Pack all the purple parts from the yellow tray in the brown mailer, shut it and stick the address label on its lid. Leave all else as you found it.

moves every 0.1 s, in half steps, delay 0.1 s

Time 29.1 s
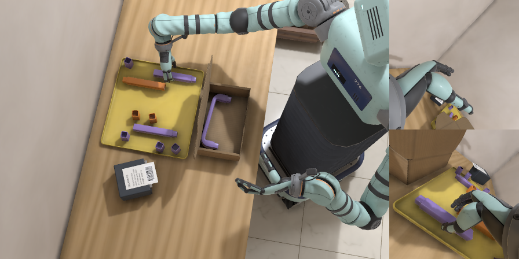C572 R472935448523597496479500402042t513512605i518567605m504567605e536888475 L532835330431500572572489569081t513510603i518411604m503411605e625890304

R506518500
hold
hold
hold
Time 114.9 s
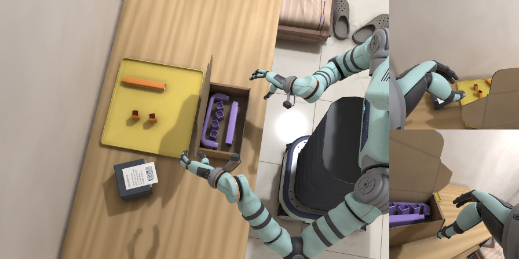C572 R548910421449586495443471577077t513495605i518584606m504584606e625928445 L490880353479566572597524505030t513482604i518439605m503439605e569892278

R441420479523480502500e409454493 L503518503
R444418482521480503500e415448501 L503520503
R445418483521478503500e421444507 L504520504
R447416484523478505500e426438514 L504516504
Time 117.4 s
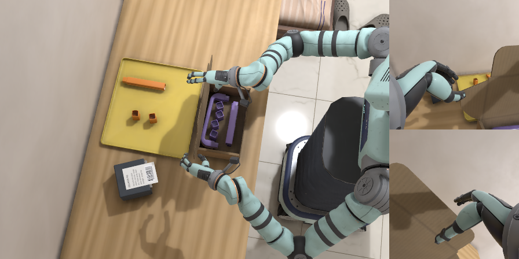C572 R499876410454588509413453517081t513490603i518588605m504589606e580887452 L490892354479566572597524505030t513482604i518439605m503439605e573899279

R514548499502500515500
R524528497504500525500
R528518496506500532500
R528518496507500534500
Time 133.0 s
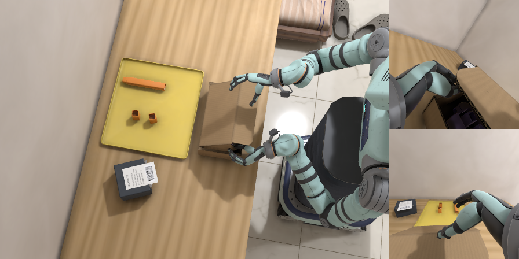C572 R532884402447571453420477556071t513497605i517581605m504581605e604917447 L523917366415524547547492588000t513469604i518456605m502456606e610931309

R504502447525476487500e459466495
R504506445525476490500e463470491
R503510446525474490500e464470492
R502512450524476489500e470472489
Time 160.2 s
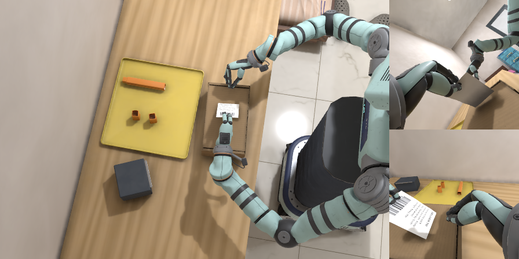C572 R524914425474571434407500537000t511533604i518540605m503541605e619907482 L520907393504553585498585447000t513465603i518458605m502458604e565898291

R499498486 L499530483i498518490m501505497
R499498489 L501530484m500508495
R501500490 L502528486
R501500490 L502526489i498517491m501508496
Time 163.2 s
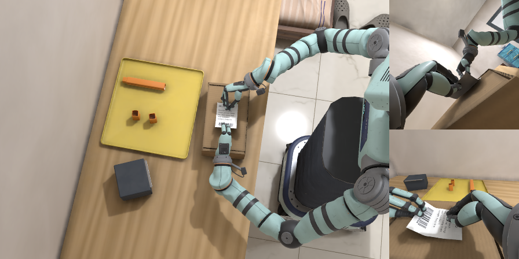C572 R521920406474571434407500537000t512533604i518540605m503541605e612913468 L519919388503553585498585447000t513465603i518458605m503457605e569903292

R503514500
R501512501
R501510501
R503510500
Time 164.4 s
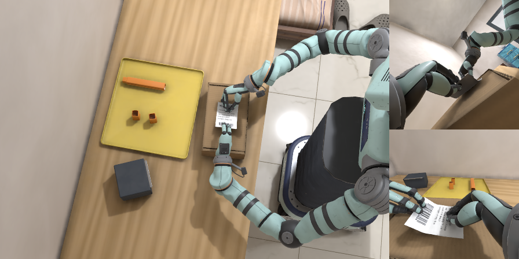C572 R521923406473570434407500537000t512532604i518540605m504539603e613915467 L520919388503553585498585447000t512466604i519458605m503456605e569903292

Lt500502500i500498500m500498500
Ri500501500 Lt500502500i500497500m500497500
Lt500508500i499492500m500492500
Lt500509500i499492500
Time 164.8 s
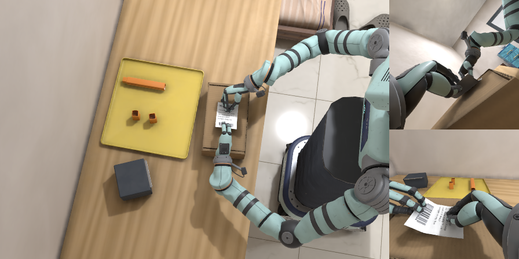C572 R521923406473570434407500537000t512532604i518540605m504539603e613915467 L519919388503553585498585447002t513468604i518455605m503453605e569903292

Lt500510500
Lt500507501i500497501
Lt500505501i500498501
L501496496
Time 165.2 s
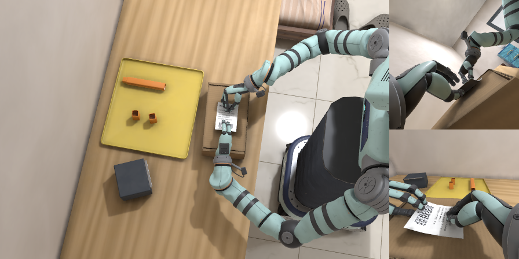C572 R521923406473570434407500537000t512532604i518539605m504539603e613915467 L519919388503553585498585447019t512479604i518447605m503447605e569903292

L501496493t501500500
L501496493
L501496490t501498500
L499496489
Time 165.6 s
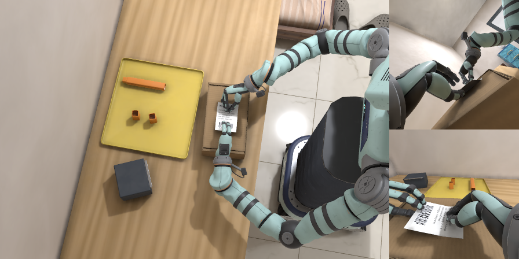C572 R521923406473570434407500537000t512532604i518539605m504539603e613915467 L519919387503553585498585447020t513479605i518447606m503447605e569903291

L499496489t500498500
L499496489
L499496489t499498500
L501498493t500497500
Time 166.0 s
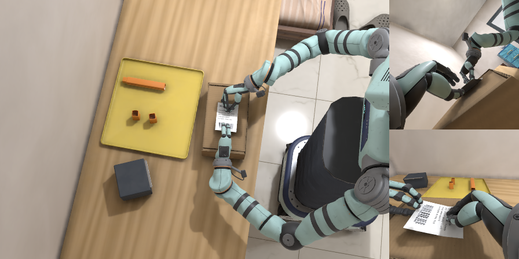C572 R522923406473570434407500537000t512532604i518539605m504539603e613915467 L519919385503553585498585447018t513477605i518447606m503447605e569902290

L501498493t500498500
L500498492
L501498490
L499498489
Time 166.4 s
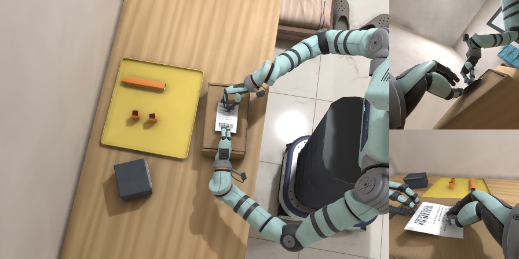C572 R522923406473570434407500537000t512532604i518539605m504538603e613915467 L519919383503553585498585447016t513475605i518447606m503447605e570902289

L499498489
L501498493
L501496496
hold
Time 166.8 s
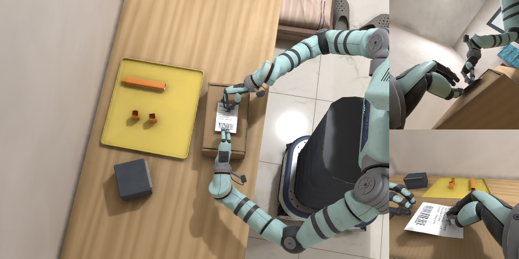C572 R522923406473570434407500537000t512532604i518539605m504538603e613915467 L519919381503553585498585447016t513475605i518447606m503447605e570902288

hold
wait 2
L500498503
hold
L500498503
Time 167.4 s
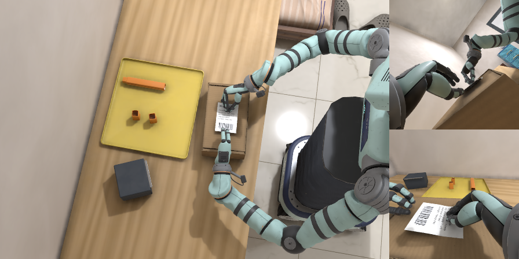C572 R522923406473570434407500537000t512532604i518540605m504538603e613915467 L519919380503553585498585447016t513475605i518447606m503447605e570901288

hold
hold
L499496480492502500500
L495496458483506501500
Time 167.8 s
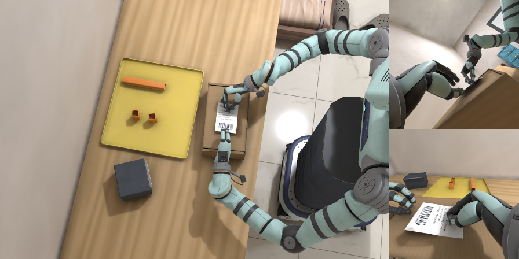C572 R522923406473570434407500537000t512532604i518540605m504538603e613915467 L518919380503554584498584446016t513475605i518447606m503447605e570901288

L493496445479510502500
Rt500504499 L491496441476510503500
L493496451477508501500
L495498463484506499500
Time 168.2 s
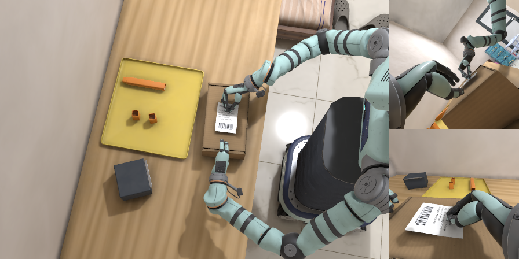C572 R522923406473570434407500537000t512532604i518540605m504538603e613915467 L517919368507567574493574434016t513475605i518447606m503447605e567893281

R501506501 L498512482494504500500
R501504501 L501526499501502501500
L503528506504500498500
R501502499 L503520508
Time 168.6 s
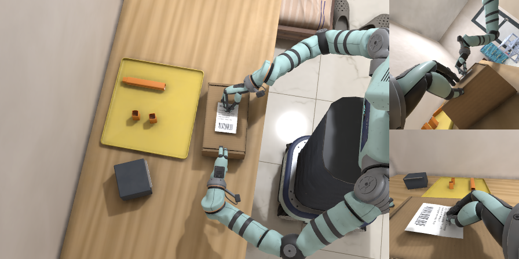C572 R521923406473570434407500537000t512532604i518540605m504538603e613915467 L516924364509569572492572432016t513475605i518447606m503447605e567891280

R501502484t500505499 L503510506501500501500
R500502467
R499502459
R499502459e486502474
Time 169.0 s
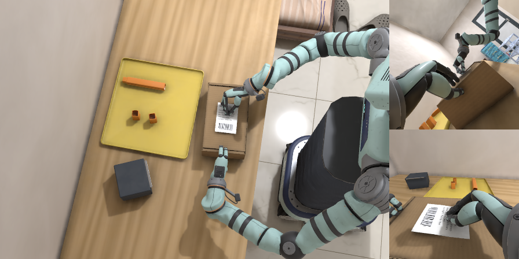C572 R521923402474570434407500537000t512533604i518540605m504538603e612916465 L516926365509568573491573432016t513475605i518447606m503447605e567893281

R499504459i500499500
R498504458
R498502458
R499502459
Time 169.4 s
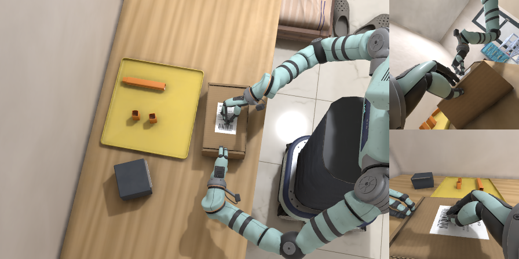C572 R521923393474571434407500537000t512533604i518541605m504538603e609916459 L516926365509568573492573432016t513475605i518447606m503447605e567893282

R500502465
R500502470
R500502479
R499502489
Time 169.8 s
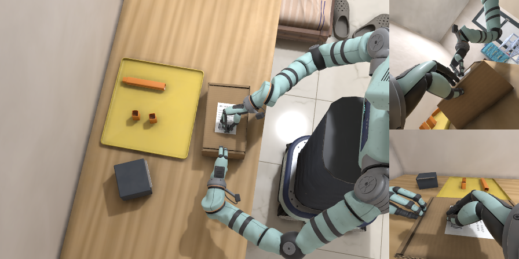C572 R520923386474570434407500537000t512533604i518541605m504538603e607917453 L516926365509568573492573432016t513475605i518447606m503447605e567893282

Ri499498499
hold
hold
R503476508t500503499m500503502 L500482494t500502500i500497500m500497500
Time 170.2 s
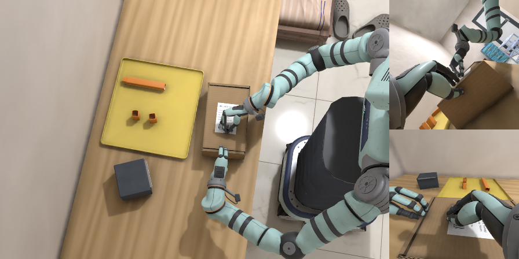C572 R520923385474571434407500537000t512533604i518541605m504538603e607917451 L516926365509568573492573432016t513475605i518447606m503447605e567893282

R507452522t500492502i501510503m499513505 L499466486t500508500i500492500m500492500
R517446550t500472503i501526504m499533505e499484545 L505456477t500513500i500487500m500487500
R525450579t501460500i501542500m500542501 L510450468t500517500i500484500m500484501
R529452593t501465496i499533497 L514446464t500518500i500483500m500482500
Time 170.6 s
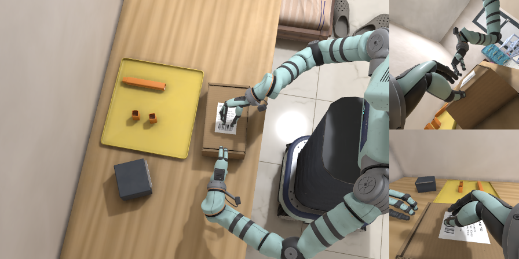C572 R522914393473571434407500537031t512517607i519559609m503562609e606916456 L516919361508568573492573432035t513484605i518436606m503436605e568890278

R530452595i499523495m501516497 L515444460t500518500i500482500m500482500
R529452593m500509498 L515444457t500517498i500483498m500482499
R527456592t500497499i500507498m500506498 L513446458t500512498
R527456589 L514452464m500494500
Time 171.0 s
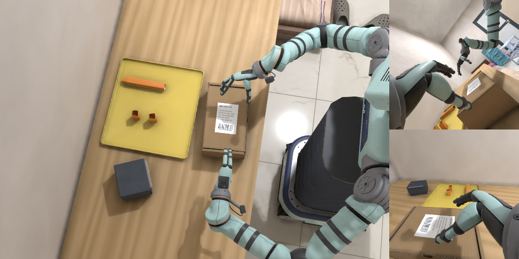C572 R528904414473570434407500537081t513490603i518585605m504587606e612911472 L519907351508568572492573432080t513506604i518414605m503414605e571883268

R525458582 L513458468
R520468561 L510468477
R513480539 L508480485
R505490521 L504490493
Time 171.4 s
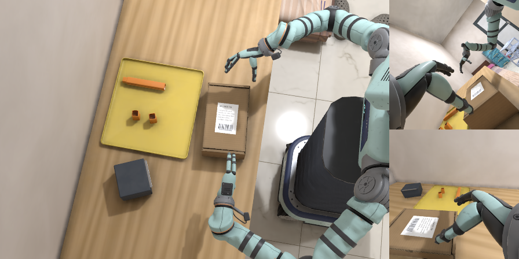C572 R533897429473570434407500537081t513490603i518589604m504590605e620904485 L521899345508568573492573432081t513511603i518411604m503410605e575877262

R502494510 L501494496
hold
R503496500
hold
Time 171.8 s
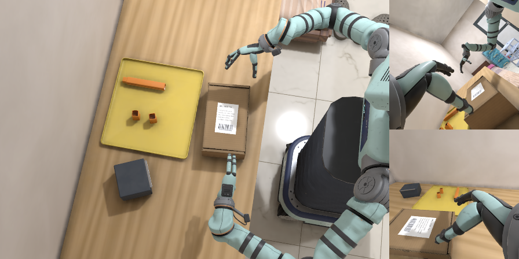C572 R533896431474571434407500537081t513490603i518589604m504590605e621903487 L521898344509568573492573432081t513511603i518411604m503410605e575876261

hold
hold
hold
hold
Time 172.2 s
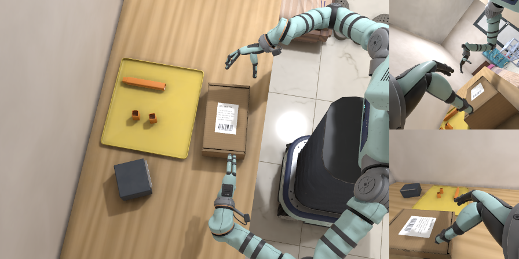C572 R533896431474571434407500537081t513490603i518589604m504590605e621903487 L521898344509568573492573432081t513511603i518411604m503410605e575876261

hold
hold
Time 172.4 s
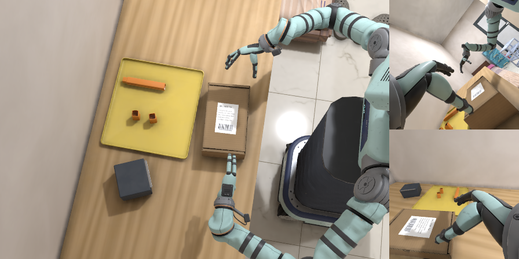C572 R533896431474571434407500537081t513490603i518589604m504590605e621903487 L521898344509568573492573432081t513511603i518411604m503410605e575876261

hold
hold
hold
hold
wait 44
done
